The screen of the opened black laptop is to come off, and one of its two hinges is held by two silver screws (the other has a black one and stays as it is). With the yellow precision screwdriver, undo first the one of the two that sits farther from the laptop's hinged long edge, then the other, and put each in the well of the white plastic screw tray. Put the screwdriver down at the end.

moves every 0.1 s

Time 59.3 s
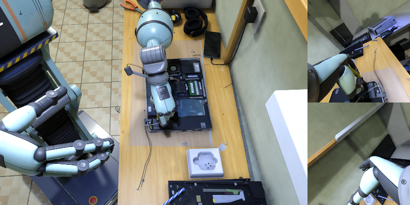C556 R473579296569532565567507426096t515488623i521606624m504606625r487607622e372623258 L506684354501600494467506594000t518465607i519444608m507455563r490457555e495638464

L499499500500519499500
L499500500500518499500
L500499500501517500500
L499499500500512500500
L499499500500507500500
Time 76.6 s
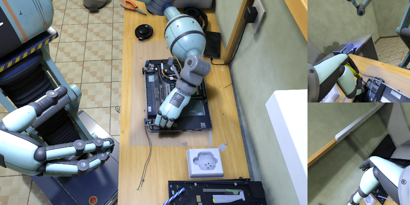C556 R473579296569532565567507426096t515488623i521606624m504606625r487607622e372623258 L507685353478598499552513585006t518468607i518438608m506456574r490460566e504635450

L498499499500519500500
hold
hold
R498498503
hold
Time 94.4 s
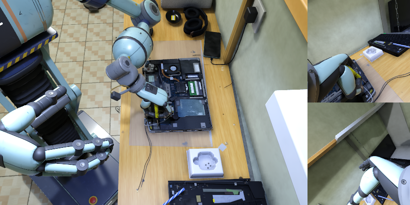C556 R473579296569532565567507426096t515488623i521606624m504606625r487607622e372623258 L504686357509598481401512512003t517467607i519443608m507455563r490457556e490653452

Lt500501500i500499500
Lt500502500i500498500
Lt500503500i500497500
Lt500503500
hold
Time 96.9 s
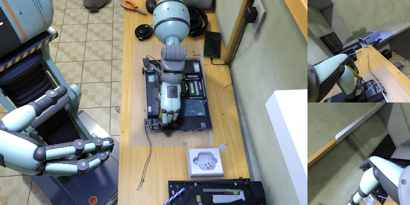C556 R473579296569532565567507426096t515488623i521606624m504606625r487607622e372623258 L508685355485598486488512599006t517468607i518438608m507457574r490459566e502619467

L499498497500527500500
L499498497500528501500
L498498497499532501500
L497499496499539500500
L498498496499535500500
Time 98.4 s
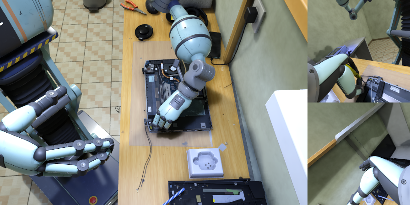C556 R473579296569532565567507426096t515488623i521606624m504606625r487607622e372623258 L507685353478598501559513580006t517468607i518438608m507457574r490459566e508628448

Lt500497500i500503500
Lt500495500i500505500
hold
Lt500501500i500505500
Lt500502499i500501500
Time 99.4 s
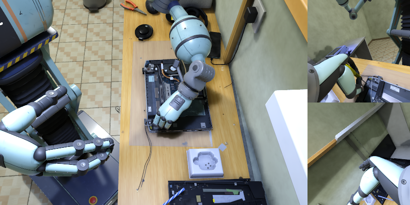C556 R473579296569532565567507426096t515488623i521606624m504606625r487607622e372623258 L507686353479598501559513580001t518466606i519443607m507457571r490459563e508628448

L498501501m500500497
Lt500497499i500503499m500500497r500500497
L497501501500500497500t501496498i501504498m500500497r500499497
L493501501500500491500t501495498m500500497
L490501501500499487500i501504498m500500497r500499498
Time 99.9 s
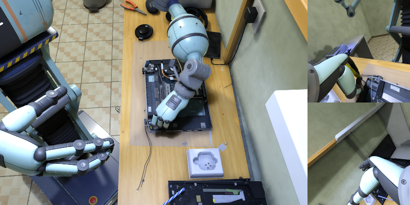C556 R473579296569532565567507426096t515488623i521606624m504606625r487607622e372623258 L506686353487599501560507580001t518466606i519444607m507456566r490458558e508627449

L489501502500499486500t501494498i501505498r500499498
L492502502500492489500m500499498
L496502502500476494500r500499498
L499502501500464498500
L501502502500461500500
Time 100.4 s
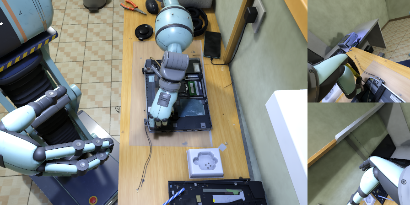C556 R473579296569532565567507426096t515488623i521606624m504606625r487607622e372623258 L504685353501600500533500595001t518466606i519444607m507456563r490457556e506623457

L501501502500460500500
L500502502500460500500
L501502502500459500500
L501502502500459500500
L501502502500459499500
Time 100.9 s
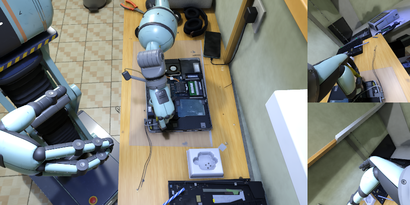C556 R473579296569532565567507426096t515488623i521606624m504606625r487607622e372623258 L505685353500600501452499588001t518466606i519444608m507456563r490457556e503628459

L500501503500460499500
L500501503500460499500
L501502503500459499500
L500501503500459499500
L499501503500460499500
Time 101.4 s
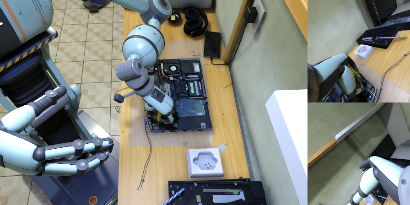C556 R473579296569532565567507426096t515488623i521606624m504606625r487607622e372623258 L506685354500600500405500531001t518466606i519444608m507456563r490457556e500644446

L498501504497470498500
L497502507492486496500
L496502509489497494500
L495502510488500493500t501495498m500499499
L496502508491500494500t500498499i500502499
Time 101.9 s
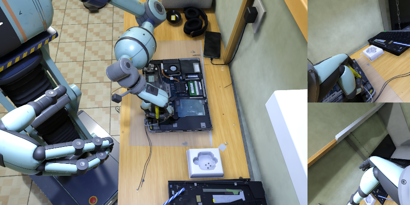C556 R473579296569532565567507426096t515488623i521606624m504606625r487607622e372623258 L504685357509598483401511511001t518466606i519444608m507455563r490457556e495649448

Lt499500500i500501500m500501500
Lt500501500i500499500m500501501
L500500500500500500500t500501500
Lt500502500i500498500
Lt500502500i500498500
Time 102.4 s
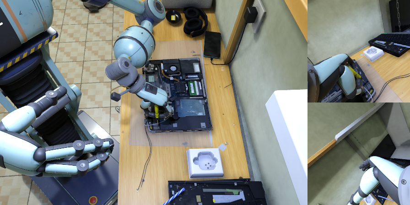C556 R473579296569532565567507426096t515488623i521606624m504606625r487607622e372623258 L504685357510598482401512511004t518468606i519442608m507456563r490457556e494649451

Lt500503500i500497500
Lt500503500
Lt500501500
Lt500499500
Lt500498500
hold
L499499501
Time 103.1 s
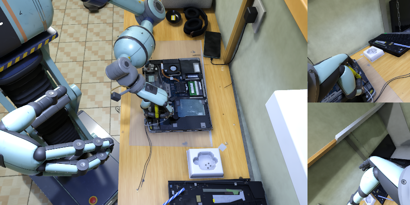C556 R473579296569532565567507426096t515488623i521606624m504606625r487607622e372623258 L504685357510598482401512511006t518469606i519440608m507456564r490457556e494649451

hold
L499498501499499500500
L500498501499510500500
L502499501500529500500
L504500502500540500500i499499500m500501504r500501504e508461536
L504499501500543500500m500500506r500501505e507461531
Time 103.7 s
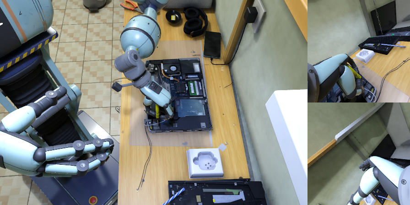C556 R473579296569531565567507426096t515488623i521606624m504606625r487607622e372623258 L505685357504598480408512538006t518469606i519440608m507456564r490457556e496638462

L504499500500542500500i499499500m500501507r500501505
L503499499499536500500m499500506r500501505
L503499499499531501500r500501505
L502499499500529501500r500501504
L502498499499526500500m500500501
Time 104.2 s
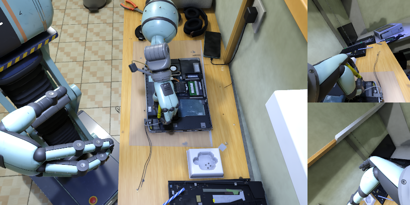C556 R473579296569532565567507426096t515488623i521606624m504606625r487607622e372623258 L507685356489598483459511591006t518469606i518438608m506457573r490459565e500621469

L501498499499524500500m500500501
L500499499500524500500
L499499498500524500500m500500501r500500501
L498499497500526500500
L498499497500527501500
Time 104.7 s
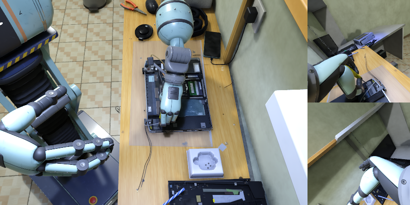C556 R473579296569532565567507426096t515488623i521606624m504606625r487607622e372623258 L508685355483598489504511599006t518469606i518438608m506457574r490460566e504619464

L498498497499529501500e508523468
L498498496499536500500
L497499496500539500500
L498498497500526500500
hold
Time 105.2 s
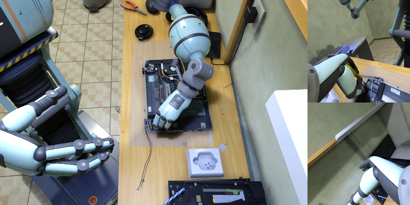C556 R473579296569532565567507426096t515488623i521606624m504606625r487607622e372623258 L507685353478598501558512581006t518469606i518438608m506457574r490460566e508628448

L499499502500501499500
hold
hold
L499500501500500500500
L499501500
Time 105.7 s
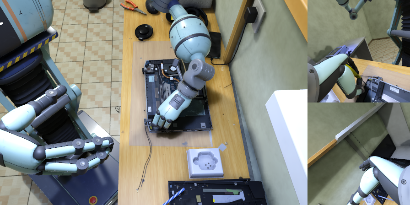C556 R473579296569532565567507426096t515488623i521606624m504606625r487607622e372623258 L507685353479598501559512580006t518469606i518438608m506457574r490460566e508628448

L499502501
hold
L499501502t500496500i500504500
Lt500495500i501505500
hold
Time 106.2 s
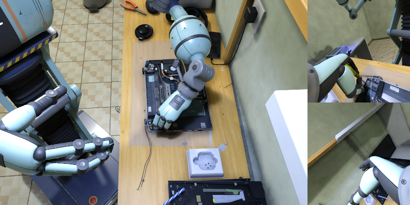C556 R473579296569532565567507426096t515488623i521606624m504606625r487607622e372623258 L507686353479598501559512580002t518466606i518441608m506457574r490460566e508628448

Lt500502500i501505500
Li500503500
Lt500499499i500502499r500500499
L498500501t500495497i500503497m500500498r500500497
L498501501t500495498i500501498m500500497
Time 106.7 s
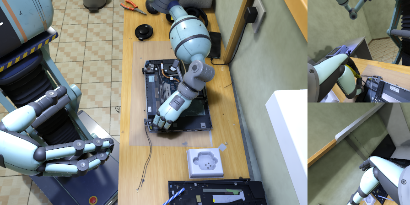C556 R473579296569532565567507426096t515488623i521606624m504606625r487607622e372623258 L507686353479598501559512580001t518467606i519444608m506457573r490459565e508628448

Li500502499m500500497r500500497
Lm500500497r500500497
Lt500496499i500503499m500500497
Li501504498m500500497r500500497
L496501501500500496500t501495498m500500497r500499497
